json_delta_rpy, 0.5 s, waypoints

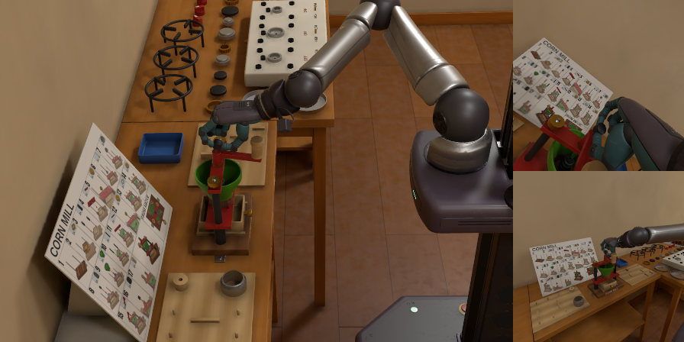R 590 23 231, 45 3 -89, 89 3 45, 5, tips 18 33 106, 20 60 109, 6 46 62, -10 44 55, -22 43 50. Base. Camera 390 1398 1279, 6 -78 -63, -100 -4 -5

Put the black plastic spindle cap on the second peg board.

{"arm": {"position": {"x": -0.9, "y": 0.3, "z": -1.7}, "rotation": {"roll": -0.8, "pitch": 12.9, "yaw": -0.1}, "grip": 0.00, "thumb": {"thumb_x": 1.4, "thumb_y": 5.3, "thumb_z": -2.1}, "index": {"index_x": -0.9, "index_y": -9.3, "index_z": -5.6}, "middle": {"middle_x": 0.0, "middle_y": 0.0, "middle_z": -0.3}, "ring": {"ring_x": 0.1, "ring_y": 0.2, "ring_z": -0.7}, "little": {"little_x": 1.0, "little_y": -1.0, "little_z": 1.0}}}
